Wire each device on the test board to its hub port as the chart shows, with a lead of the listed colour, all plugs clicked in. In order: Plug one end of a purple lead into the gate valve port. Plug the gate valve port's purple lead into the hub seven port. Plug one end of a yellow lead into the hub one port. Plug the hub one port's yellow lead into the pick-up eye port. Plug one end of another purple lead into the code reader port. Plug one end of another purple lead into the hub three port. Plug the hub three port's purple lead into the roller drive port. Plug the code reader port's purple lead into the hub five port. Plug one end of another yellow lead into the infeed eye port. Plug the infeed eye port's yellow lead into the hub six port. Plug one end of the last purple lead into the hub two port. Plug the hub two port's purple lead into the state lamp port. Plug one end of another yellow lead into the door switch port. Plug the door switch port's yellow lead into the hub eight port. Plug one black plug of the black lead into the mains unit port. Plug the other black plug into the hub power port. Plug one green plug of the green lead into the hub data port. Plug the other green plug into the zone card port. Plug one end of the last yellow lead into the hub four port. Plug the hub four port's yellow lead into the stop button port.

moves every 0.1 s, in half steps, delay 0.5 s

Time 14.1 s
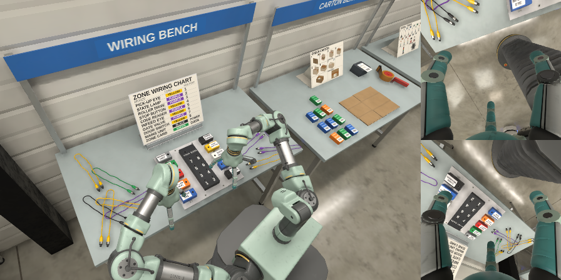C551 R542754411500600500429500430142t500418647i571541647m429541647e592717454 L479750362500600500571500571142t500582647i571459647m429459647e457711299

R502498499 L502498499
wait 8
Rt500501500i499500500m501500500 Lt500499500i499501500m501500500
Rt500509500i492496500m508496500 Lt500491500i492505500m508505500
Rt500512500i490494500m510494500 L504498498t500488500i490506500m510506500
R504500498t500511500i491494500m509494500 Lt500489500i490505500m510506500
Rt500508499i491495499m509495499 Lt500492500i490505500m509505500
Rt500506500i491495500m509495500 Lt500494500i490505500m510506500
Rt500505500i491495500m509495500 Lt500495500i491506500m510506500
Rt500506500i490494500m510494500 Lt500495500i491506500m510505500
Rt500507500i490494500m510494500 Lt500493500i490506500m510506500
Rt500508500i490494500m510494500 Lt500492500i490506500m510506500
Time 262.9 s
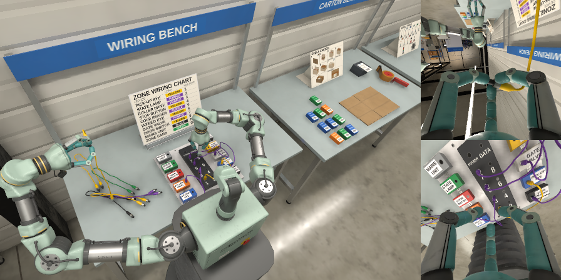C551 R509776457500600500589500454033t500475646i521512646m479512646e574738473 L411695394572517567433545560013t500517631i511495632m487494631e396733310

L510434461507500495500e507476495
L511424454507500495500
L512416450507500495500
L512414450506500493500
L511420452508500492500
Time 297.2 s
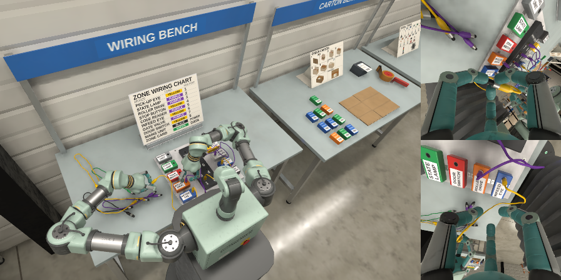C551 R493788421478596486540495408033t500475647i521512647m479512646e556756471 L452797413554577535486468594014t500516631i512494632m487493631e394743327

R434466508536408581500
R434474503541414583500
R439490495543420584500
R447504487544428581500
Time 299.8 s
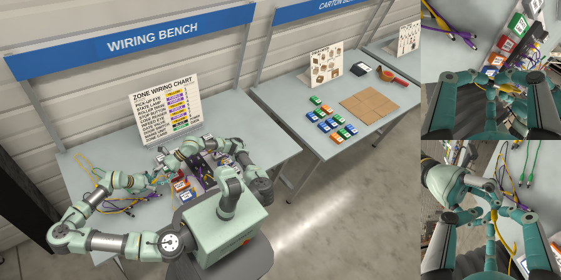C551 R457789417432557454548582531033t500475647i521513647m479512646e558781465 L452797413554577535486468594014t500516631i512494631m487493631e394743327

Rt500505500i495497500m504498500
Rt500505500m504498500
Rt500505500i495497500m504498500
Rt500505500i495497500m504498500
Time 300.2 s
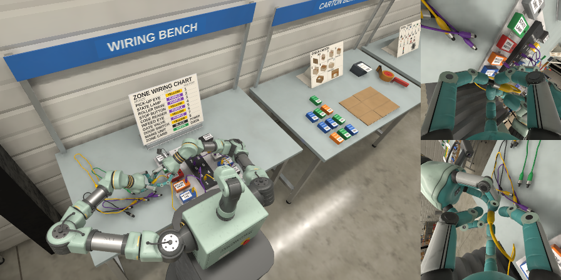C551 R456791416432557454548582530033t500475647i521513647m479512646e558782464 L452797413554577535486468594014t500516631i512494631m487493631e394743327

Rt500505500i495497500m504498500
Rt500505500i495497500m504497500
Rt500505500i495497500m504497500
Rt500503500i495497500m504497500
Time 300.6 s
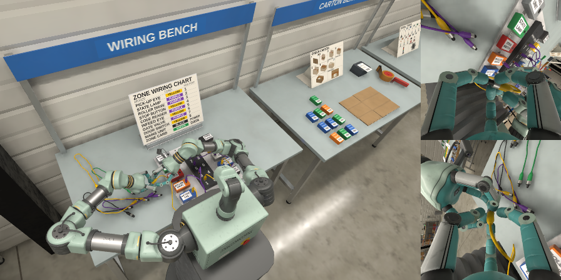C551 R456791416432557454548582530024t500480647i517510647m482510647e558782464 L452797413554577535486468594014t500516631i512494631m487493631e394743327

Rt500503498i495497497m504498498
Rt500510495i487493492m512493493
Rt500516491i480489486m519489487
Rt500518490i478487484m521488485
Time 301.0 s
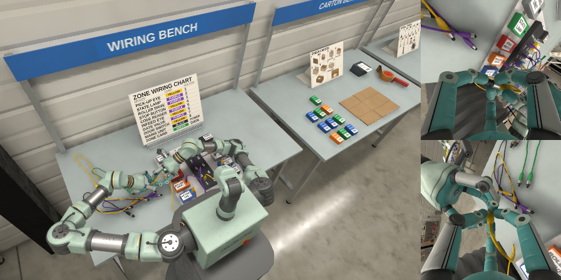C551 R456791416432557454548582530014t500486647i512507647m486508647e558782464 L452797413554577535486468594014t500516631i512494631m487493631e394743327

hold
Rt500516491i479488485
Rm520488487
hold
hold
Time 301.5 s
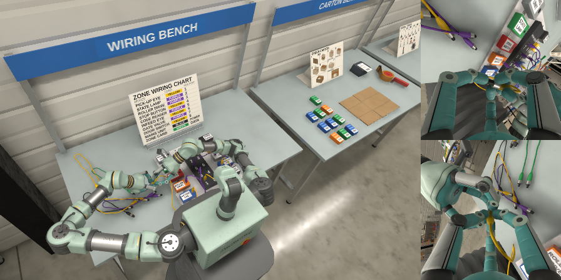C551 R456791416432557454548582531008t500488646i510506647m488507646e558782464 L452797413554577535486468594014t500516631i512494631m487493631e394743327

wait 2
Lt500497498i499501499m503505497
Lt500500499i499500500m501500500
Lt500502500i501499500m499499500
Lt500503500i503498500m498499500
Lt500504500i504498500m497498500
Lt500505500i506497500m495498500
Lt500503501i505497501m495497501
Lt500502501m497498501
Lt500501501i502498501
hold
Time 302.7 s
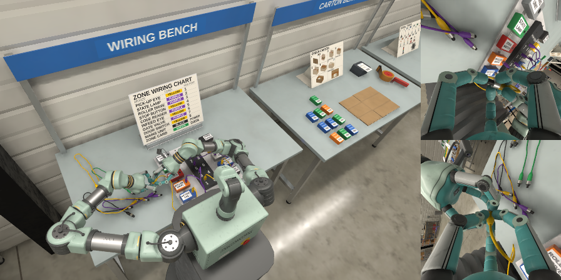C551 R456791416432557454548582530008t500488646i509505647m488507646e558782464 L452797413554577535486468594018t500518631i513492631m485491631e394743327

hold
hold
hold
hold
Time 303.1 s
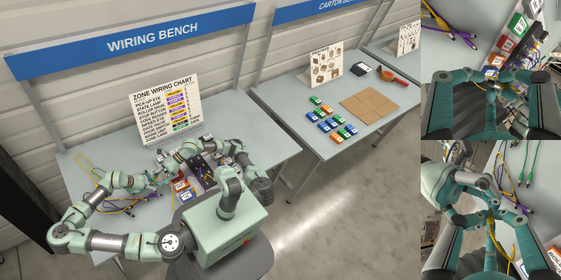C551 R456791416432557454548582530008t500488646i509505647m488507646e558782465 L452797413554577535486468594029t500523632i519489632m481489632e394743327

L500496496
R504496498 L492494492
R510492502 L484494487500502504500
R516486508499500498500 L476496484500508511500
R532482519494508490500 L482510488500520526500t500508501i508496501m492496501
R547480535483522475500 L497530497501538545500t500512505i515492509m485492509e507470558
R561482548471540456500 L515552511497554562500t500518513i515491513m485491513e513456605
R570488560459558439500 L528566521495568571500t500514512i512493511m488493511e528446646
R576494564455572428500 L533574527490574576500t500509508i507496506m493496506
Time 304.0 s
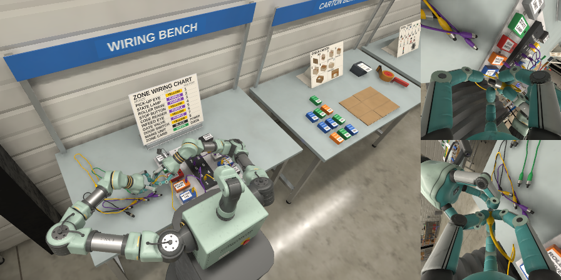C551 R457790416432557454548582530008t500488646i509505647m488507646e559782465 L450797412554577534486468594029t500523632i519489632m481489632e394743326

R577498566453582422500 L535576527485580573500
R578498567454590421500 L531568524482574566500
R578498567458594424500 L527556519481562553500
R578498567461600427500 L521538513485544537500t500501500
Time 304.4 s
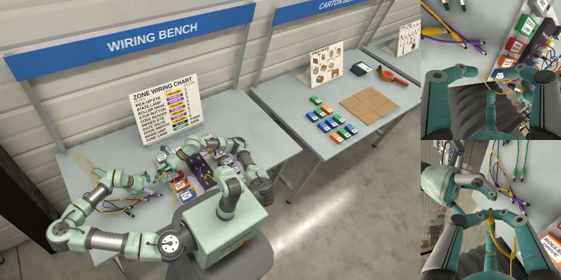C551 R462788420434561456559578521008t500488646i509505647m488507646e563779467 L449801411544586527506467594056t500535638i532482640m468482640e394740331

R577498566466602429500 L512522508491526521500
R576500564470606432500
R574500564476608436500
R574500564482612440500e518462506
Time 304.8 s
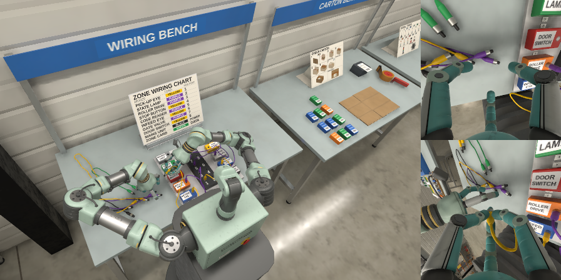C551 R473789431445575464583549475008t500488646i509505647m488507646e568771470 L453813414516598508553484584073t500544647i539478646m461478646e402732358

R575500566487614443500 L501498497
R577500566490618446500
R577500566496618450500
R574502564502618454500
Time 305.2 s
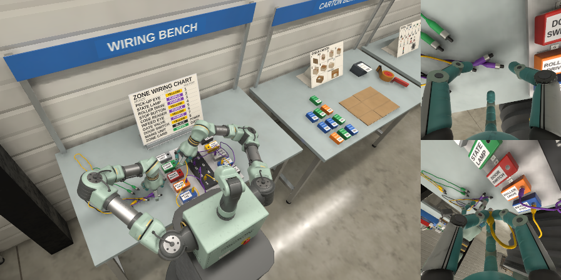C551 R486789442459587473568509427008t500488646i509505647m488507646e573764472 L455818416501600500569499572074t500545647i539478646m461478646e409729371

R573504565507616458500
R565516557510602466500
R557532548509580475500
R543552536508552484500
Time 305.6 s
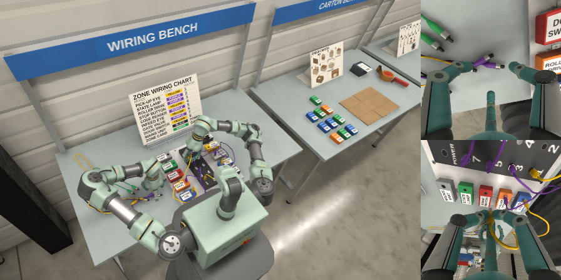C551 R497790453476596485514488402008t500488646i509505647m488507646e576758473 L455819416500600500570500572074t500545647i539478646m461478646e409729371

R532570526504528490500
R521576515
R514572507
R507556501
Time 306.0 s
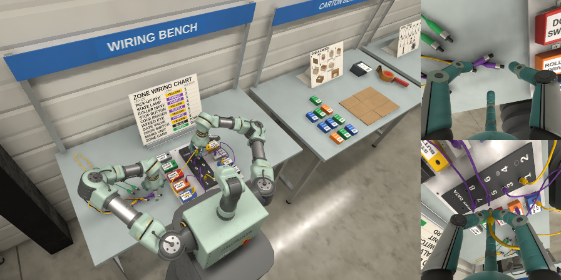C551 R509791463493600496453493412008t500488646i509505647m488507646e580753473 L455819416500600500569500572074t500545647i539478646m461478646e409729371

R502534499
R501518497
R499506498
hold
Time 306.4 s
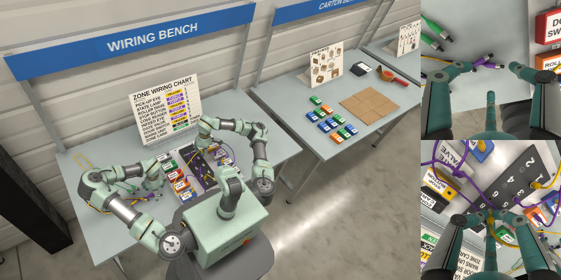C551 R515801469500600500434500425008t500488646i509505647m488507646e583756473 L455819416500600500569500572074t500545647i539478646m461478646e409729371

hold
hold
hold
hold
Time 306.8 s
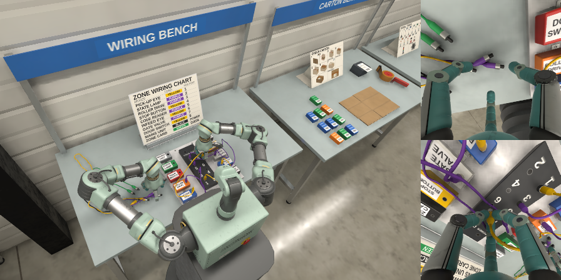C551 R516808469501600500434500425008t500488646i509505647m488507646e585761472 L455819416500600500569500572074t500545647i539478646m461478646e409729371

hold
R498498496 L498498496
hold
R497498497
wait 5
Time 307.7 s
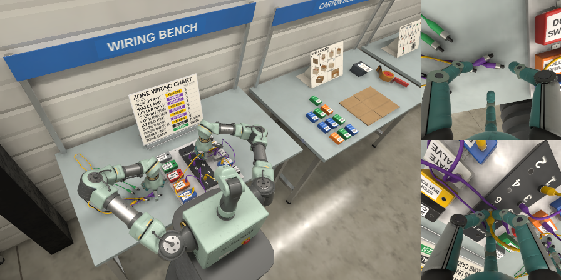C551 R516809469500600500434500425008t500488646i509505647m488506646e584761472 L455819416500600500569500572074t500545647i539478646m461478646e409729371

L499500503
R500500496 L497502508
R500506496 L491508525500502500500
R500514494 L486514545499506503500
